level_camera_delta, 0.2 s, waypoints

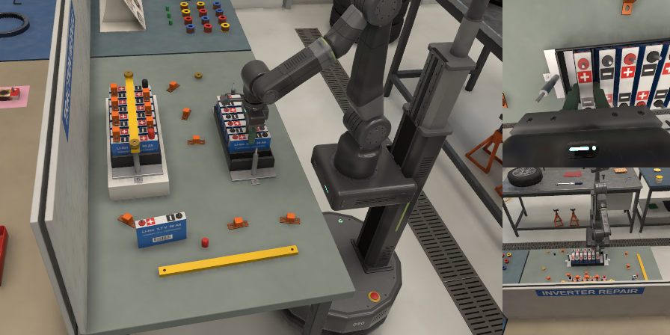R 77 979 1182, -1 100 3, -22 -3 98, 26. Base. Camera 1067, 6 68 73, 100 -8 0

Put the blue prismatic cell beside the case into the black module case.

R500504500500500500474 B500500500
